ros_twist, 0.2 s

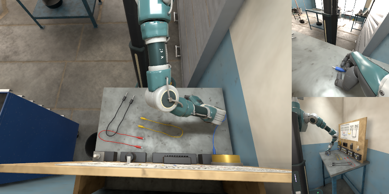R 293 -298 820, -43 -19 -88, -40 92 0, 11, tips 17 29 106, 17 66 108, 7 43 74, -10 40 66, -22 39 60. Base. Camera 232 -627 1705, -18 32 -93, 93 36 -5

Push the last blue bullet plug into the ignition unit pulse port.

twist: {linear: {x: -0.003, y: -0.001, z: -0.016}, angular: {x: 0.00, y: 0.00, z: 0.00}}
gripper: {position: 0.011}
thumb: {thumb_x: 0.000, thumb_y: 0.000, thumb_z: 0.000}
index: {index_x: 0.000, index_y: 0.000, index_z: 0.000}
middle: {middle_x: 0.000, middle_y: 0.000, middle_z: 0.000}
ring: {ring_x: 0.000, ring_y: 0.000, ring_z: 0.000}
little: {little_x: 0.000, little_y: 0.000, little_z: 0.000}
cmd_vel: {linear: {x: 0.000, y: 0.000}, angular: {z: 0.00}}
